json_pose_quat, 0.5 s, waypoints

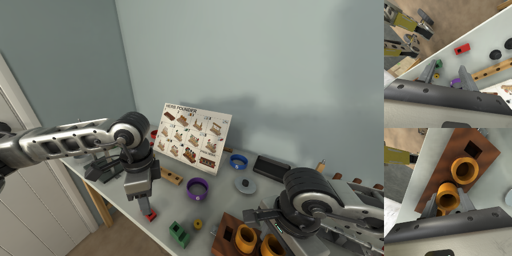R 325 -130 75, 0 0 -100, 87 49 0, 47. L 319 200 152, 0 0 -100, 87 49 0, 55. Base. Camera 129 24 476, 87 23 -44, 26 -97 0
{"right": {"position": [0.325, -0.130, 0.075], "rotation": [0.002, 0.505, 0.863, 0.000], "gripper": 0.047}, "left": {"position": [0.319, 0.200, 0.152], "rotation": [0.001, -0.505, -0.863, 0.001], "gripper": 0.055}, "base": [0.000, 0.000, 0.000]}

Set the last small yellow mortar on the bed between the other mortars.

{"right": {"position": [0.326, -0.130, 0.062], "gripper": 0.037}}
